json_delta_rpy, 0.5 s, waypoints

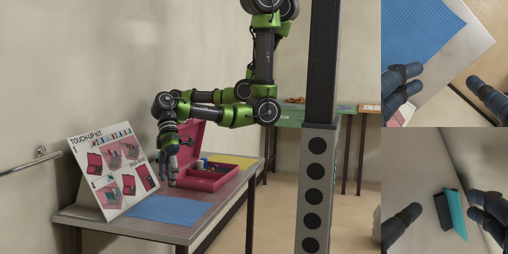R 610 -229 953, 48 -2 -88, 83 -32 46, 51, tips 0 -35 145, 12 34 147, -12 34 147. L 301 459 1003, 0 -1 -100, -64 77 0, 50, tips 0 34 145, 12 -33 147, -12 -33 147. Base. Camera -248 1765 1418, 34 -92 -17, -94 -35 2

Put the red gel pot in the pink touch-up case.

{"right": {"position": {"x": 25.2, "y": 119.6, "z": -15.3}, "rotation": {"roll": -20.8, "pitch": 6.2, "yaw": 54.5}, "thumb": {"thumb_x": 0.0, "thumb_y": -0.7, "thumb_z": 0.0}, "index": {"index_x": 0.0, "index_y": 0.2, "index_z": 0.0}, "middle": {"middle_x": 0.0, "middle_y": -0.2, "middle_z": -0.1}}, "left": {"position": {"x": -0.1, "y": 0.2, "z": -0.1}, "rotation": {"roll": 0.0, "pitch": -0.1, "yaw": 0.0}, "grip": 0.40, "thumb": {"thumb_x": 0.0, "thumb_y": 0.5, "thumb_z": 0.0}, "index": {"index_x": 0.0, "index_y": 0.2, "index_z": -0.1}, "middle": {"middle_x": 0.0, "middle_y": -0.1, "middle_z": -0.1}}, "base": {"forward": 0.0, "left": -0.1, "turn_left": 0.0}}
